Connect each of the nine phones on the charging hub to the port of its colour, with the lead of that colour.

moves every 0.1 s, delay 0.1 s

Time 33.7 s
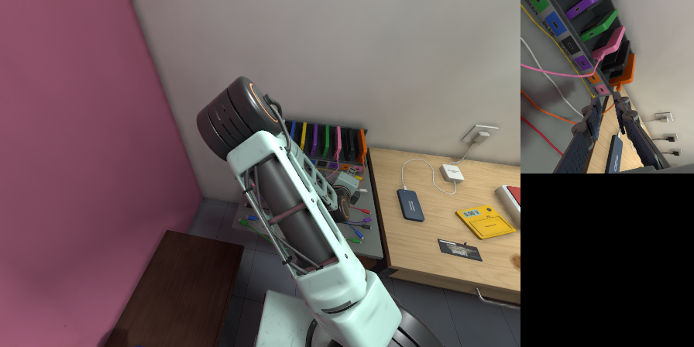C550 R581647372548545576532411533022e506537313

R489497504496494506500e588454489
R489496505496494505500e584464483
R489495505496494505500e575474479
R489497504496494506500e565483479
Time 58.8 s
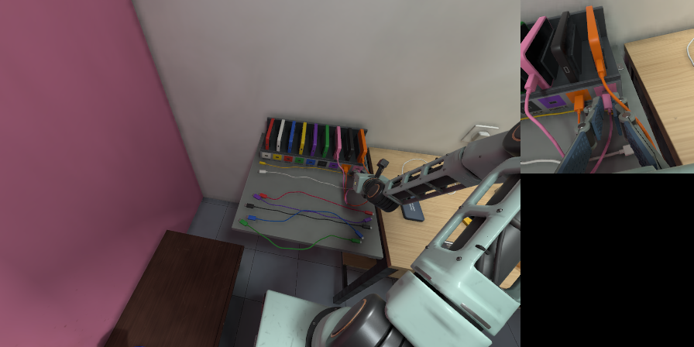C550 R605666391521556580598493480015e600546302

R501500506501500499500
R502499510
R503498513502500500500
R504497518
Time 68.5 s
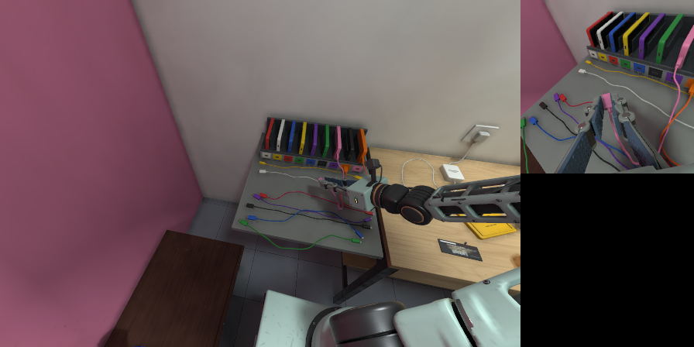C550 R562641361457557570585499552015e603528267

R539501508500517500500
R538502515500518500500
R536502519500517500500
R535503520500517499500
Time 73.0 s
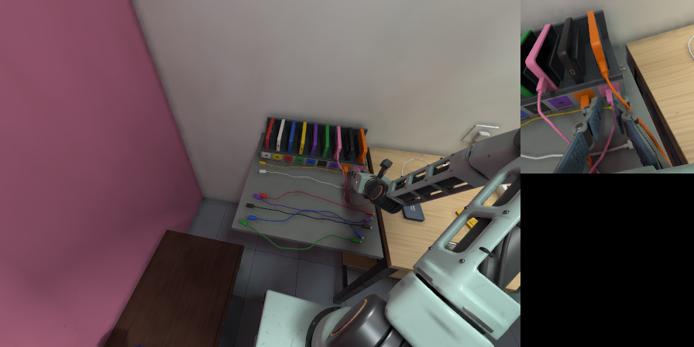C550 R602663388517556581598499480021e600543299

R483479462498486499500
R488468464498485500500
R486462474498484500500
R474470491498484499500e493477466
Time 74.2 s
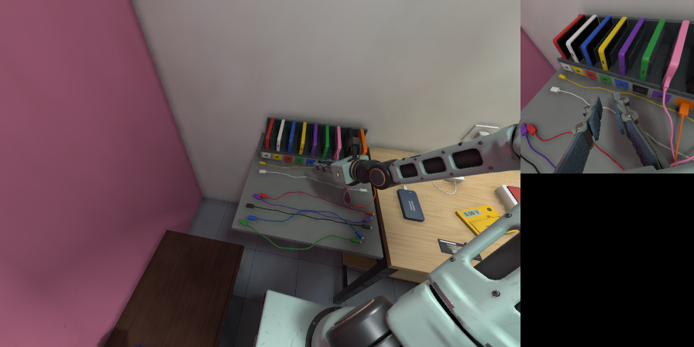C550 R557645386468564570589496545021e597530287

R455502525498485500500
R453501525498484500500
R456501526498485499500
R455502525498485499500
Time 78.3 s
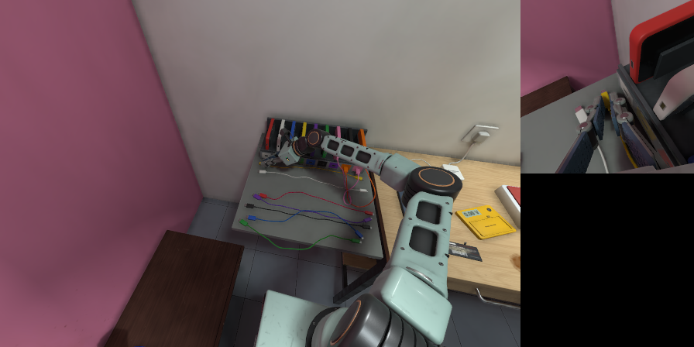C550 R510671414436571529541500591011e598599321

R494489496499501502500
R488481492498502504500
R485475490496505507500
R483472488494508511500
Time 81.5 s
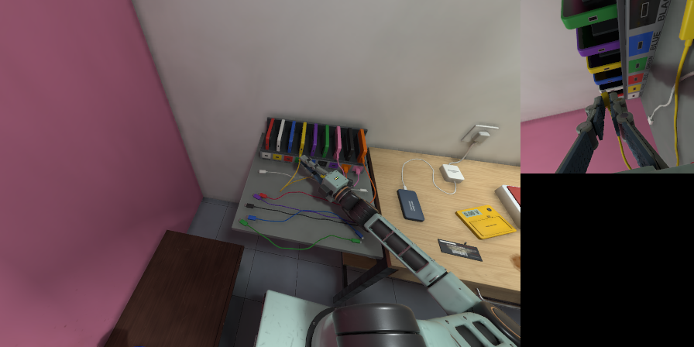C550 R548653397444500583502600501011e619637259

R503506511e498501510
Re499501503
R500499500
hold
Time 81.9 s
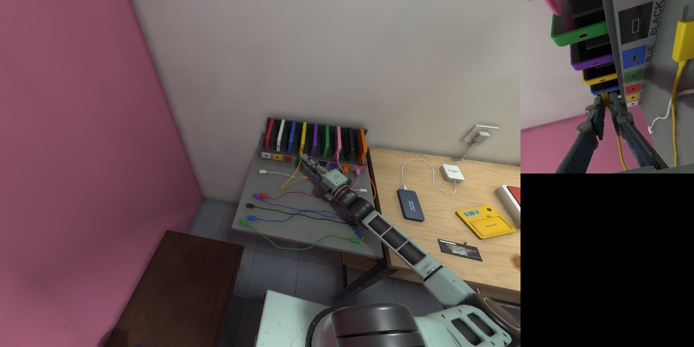C550 R549655401446500584501600500011e619637263

hold
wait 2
Re503494503
Re506488506
Re506486507
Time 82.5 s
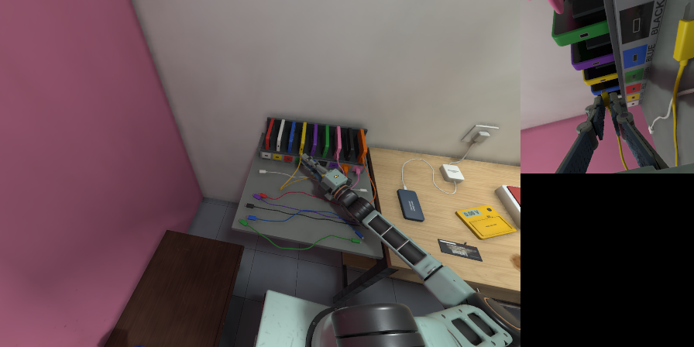C550 R549655401446500584501600500011e620634264

Re506486507
Re507483509
Re507480511
Re506478513
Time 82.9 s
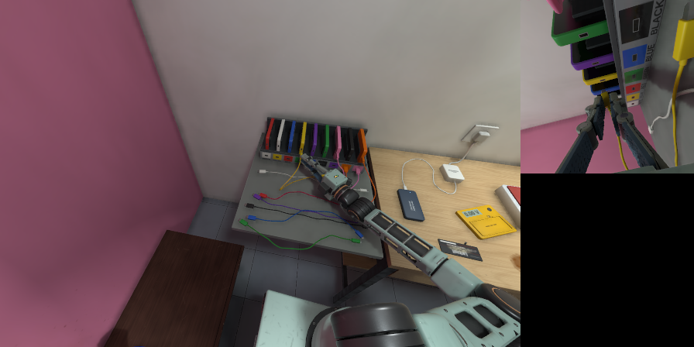C550 R549655401446500584501600500011e622629266

Re506473516
Re506468520
R501500501e504464524
Re501461527
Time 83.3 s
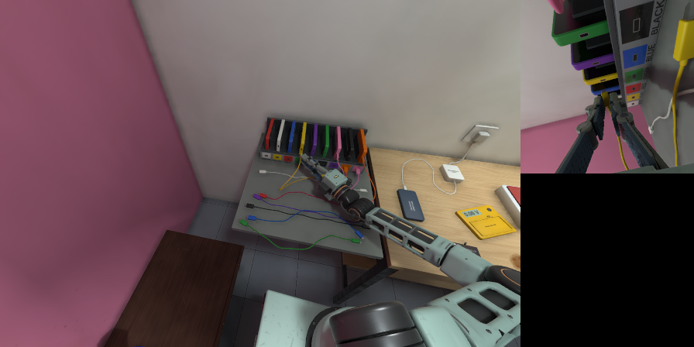C550 R549655401445500584501600500011e626613276

Re498458529
Re494458531
R499500501500503500500e492470526
R498499502500506500500e495491512
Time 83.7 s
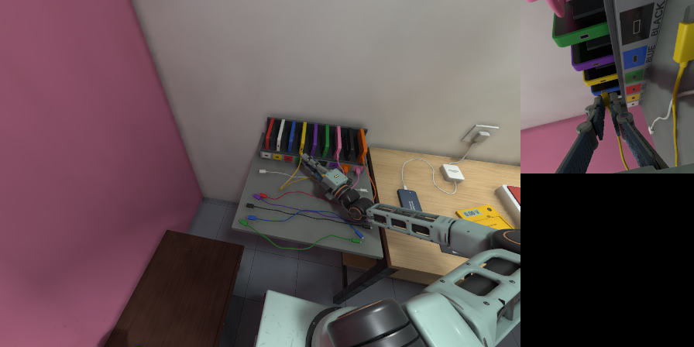C550 R549655401446500584501600500011e623596288

R498500502500509500500
R497501503500511500500
R496501503501513500500
R496500503501513500500
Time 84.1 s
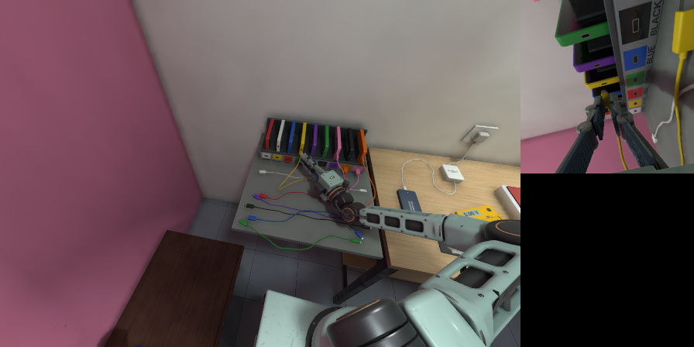C550 R548656402458500591501600500011e623602288

R497500504500512500500
R497500504500510500500
R498501503500507500500
R500501505
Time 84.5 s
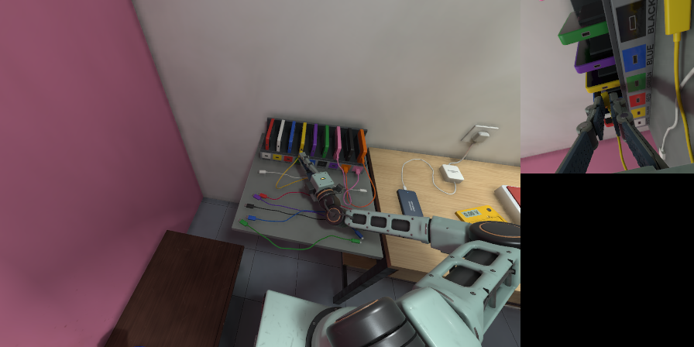C550 R546655404474499597501600501011e621607292

R501500506
R501500504
R501500503
R501500504
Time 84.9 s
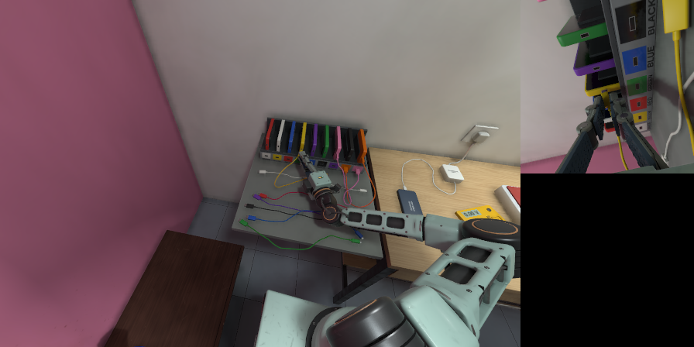C550 R546656405476499597500600501011e620607293

R501499505
R502500507500501500500
R504500509
R506501511
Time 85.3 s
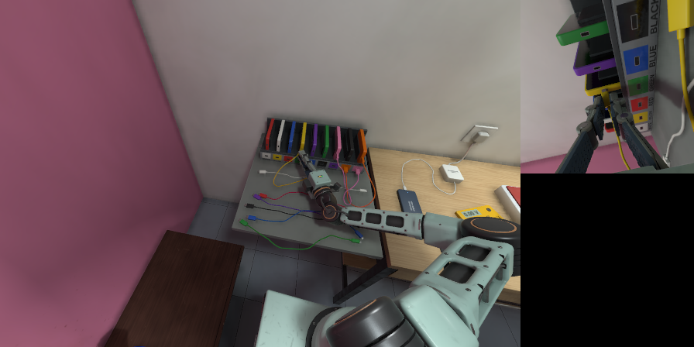C550 R546655407475499597501600501011e620606294

R507501511
hold
R503500504
hold
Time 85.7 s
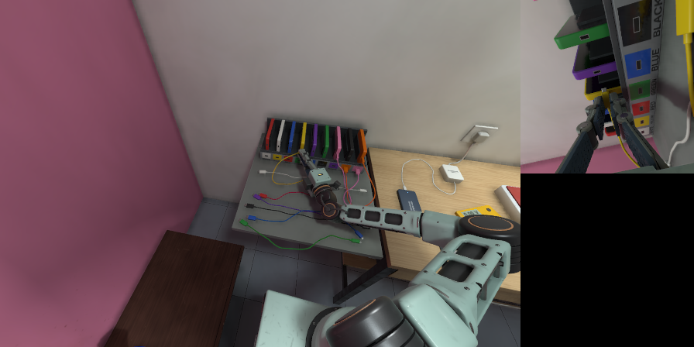C550 R547655409475499597501600501011e619606295

hold
R504500509500502500500
R506500513e497504504
R507500513
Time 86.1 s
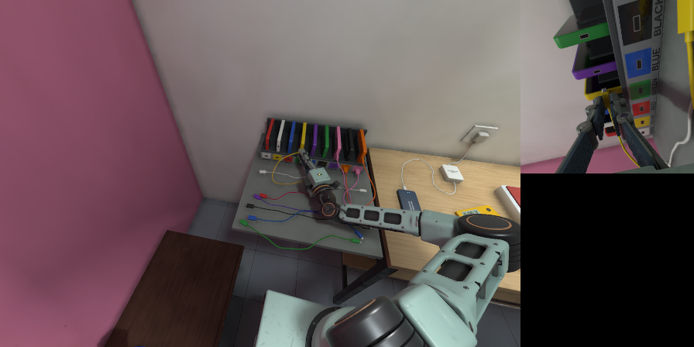C550 R546655410476499597501600501012e619606296

hold
hold
R507500501
R506499492
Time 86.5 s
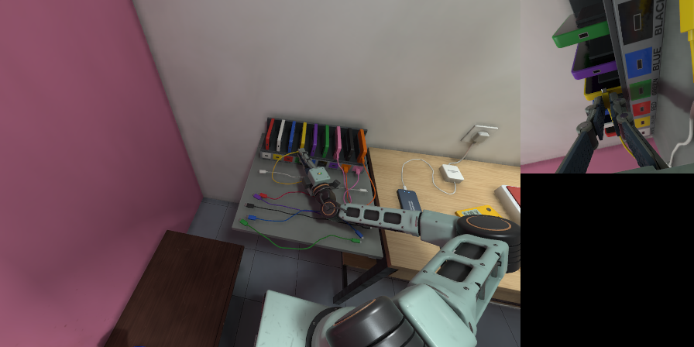C550 R548655410477499597501600501011e619607295

R494499482499496496500
R491498479499493491500e507480493
R491498483499489489500e507474493
R491498486498488488500e505470495
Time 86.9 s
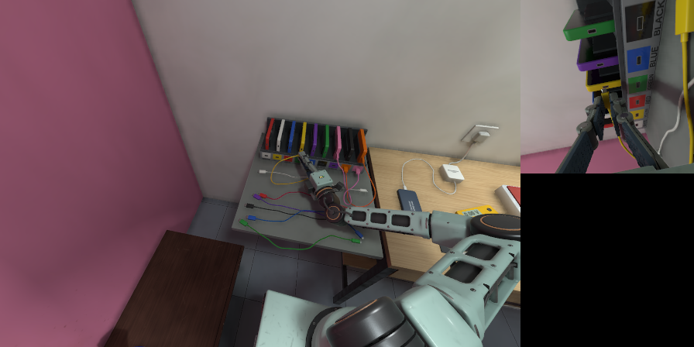C550 R545654403470503595509600500011e621602293

R492498488498487486500
R492499488498487486500
R491499489498487486500
R490498490498487486500e497471500
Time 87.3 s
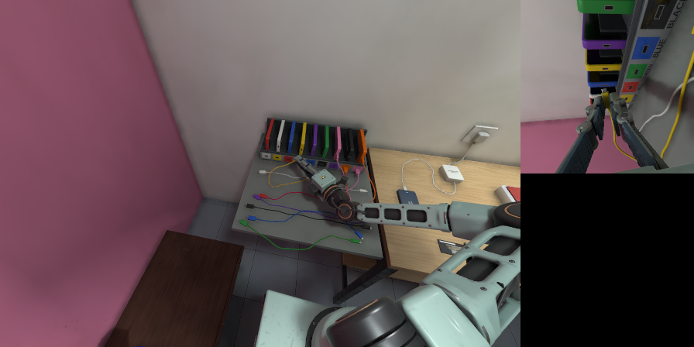C550 R541654397452515587532595502011e622585292

R490498491498487486500
R490499492498488487500
R488500492498487487500
R487500493499487486500
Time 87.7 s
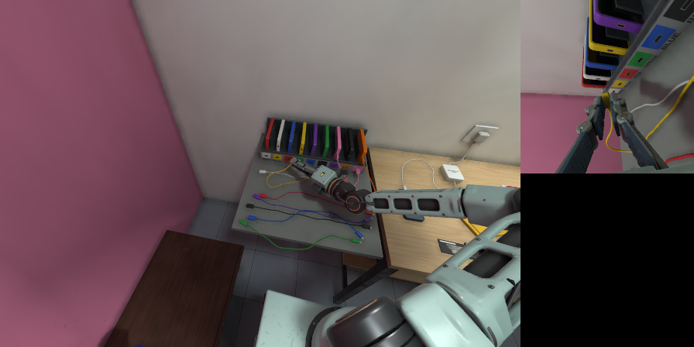C550 R537654393442526577548588506011e620575292

R488500494499487486500
R488500495498488486500
R488500496498488486500
R487500497498487486500
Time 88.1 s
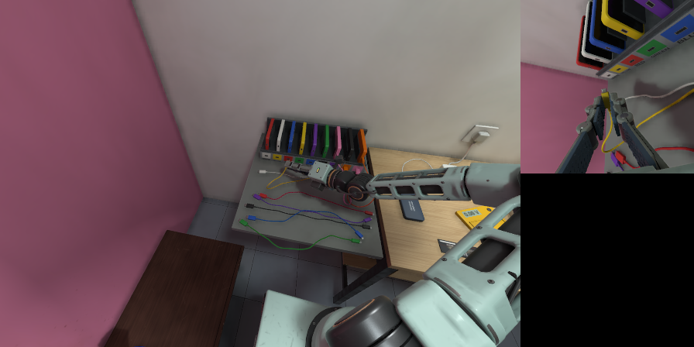C550 R532654391436541565564575515011e615564295

R486501497498487487500
R486502497498487487500
R486501498498488486500
R486501498498488486500
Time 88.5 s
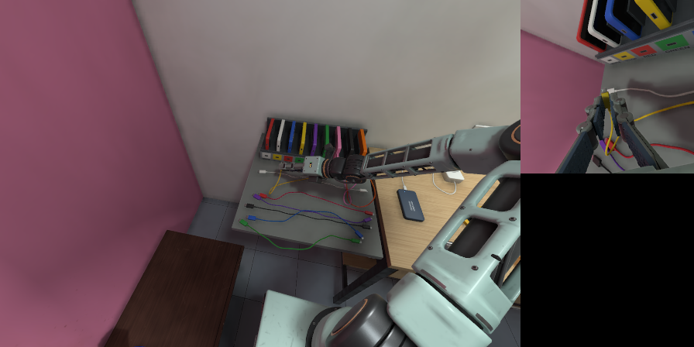C550 R526654389435556551574562527011e602550303

R486501498498487486500
R485501499498487486500
R485501499499488486500
R485501498499488486500
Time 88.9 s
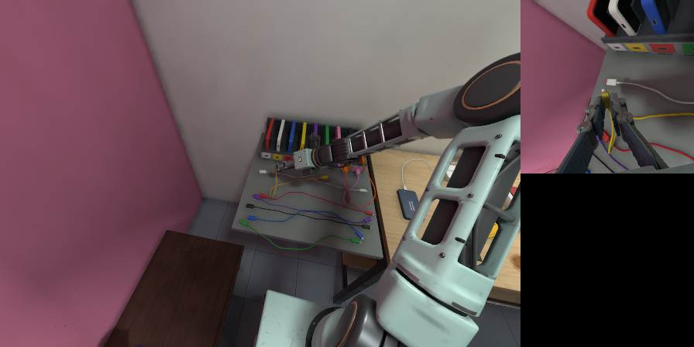C550 R520655389440571537579547540011e582538311

R486501498498488485500
R485501499498488485500
R485502499498487486500
R486504499498487486500
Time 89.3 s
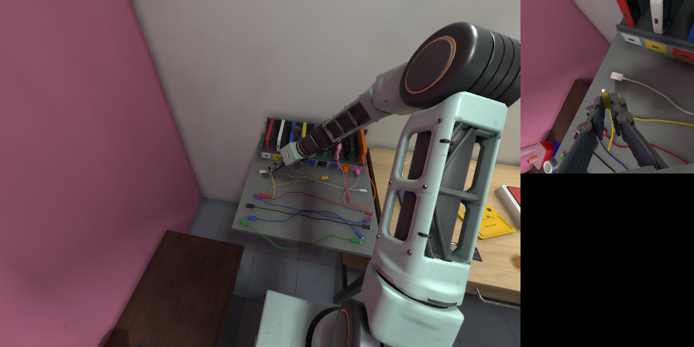C550 R514655388451583524578530554011e561531314

R487506499499488486500
R487507500499488486500
R489509500498488486500
R490511500498488486500
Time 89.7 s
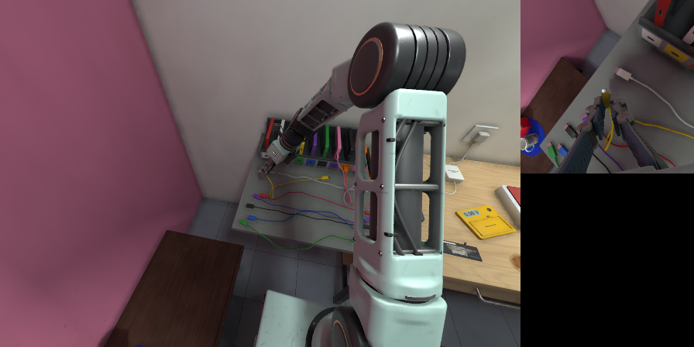C550 R508658388466593514571516568011e544530317

R491512500499488486500
R493513500499488486500
R495514501499488487500
R497515501499490489500
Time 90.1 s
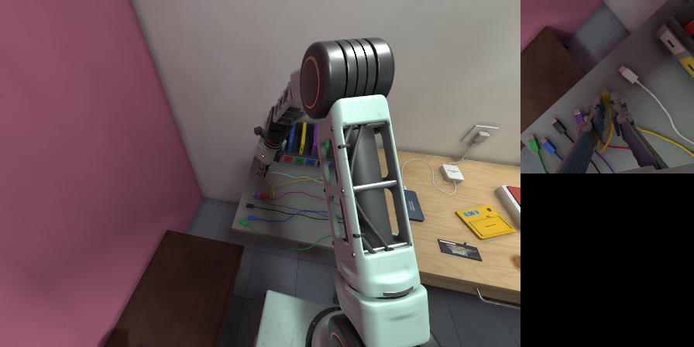C550 R505663388484598507559504580011e528534319

R498517500499494493500
R499518500500497497500
R500512500500499499500
R500504500
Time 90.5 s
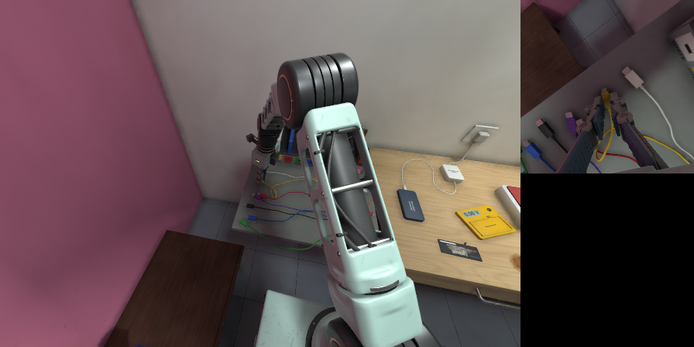C550 R504671389493600504553500585011e521541322

hold
hold
R500500500500500500510
R500500500500500500508
hold
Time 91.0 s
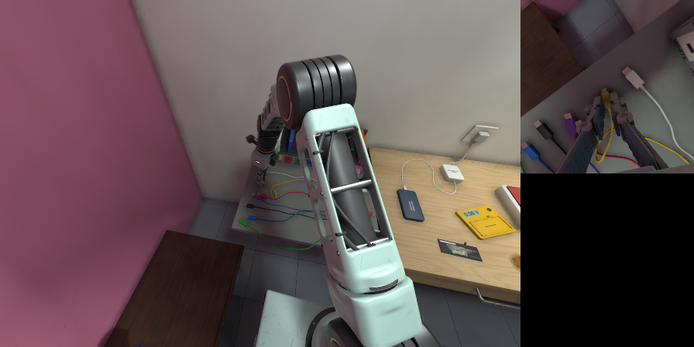C550 R504671389493600504553500585016e521541322

hold
hold
hold
R500500500501500502500
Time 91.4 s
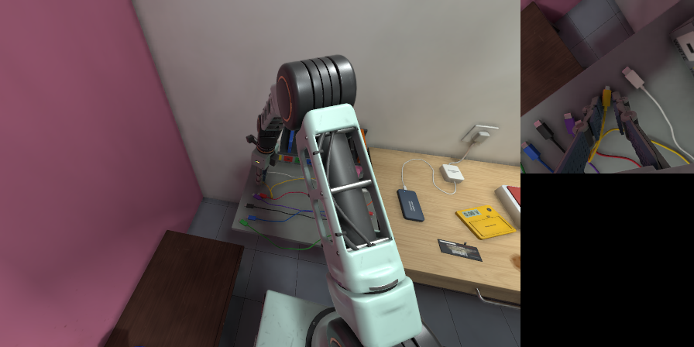C550 R504671389493600504553500585019e521541322

R500500500503500505500
R501499499505500508500
R502499499506500510500
R502499499507500512500
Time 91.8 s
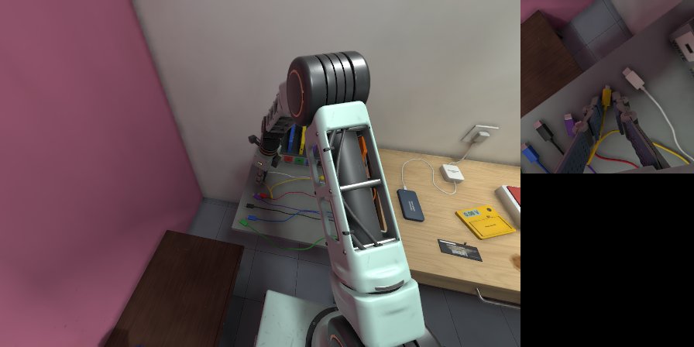C550 R505671388484598510553500585020e529538322

R502500499508500514500
R503500499509500514500
R503500499509500514500
R502500498508500515500
